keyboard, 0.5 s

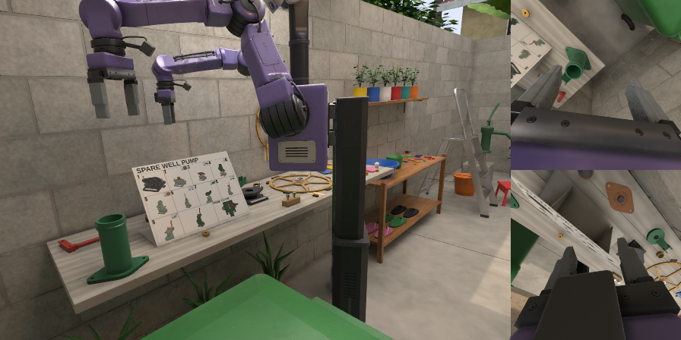R -352 64 1207, 0 100 0, -7 0 100, 62. L -316 9 692, 0 100 0, -24 0 -97, 94. Base. Camera 1282, -1 23 97, 100 5 0

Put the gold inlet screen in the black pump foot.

R> d75 f75 w94 q45
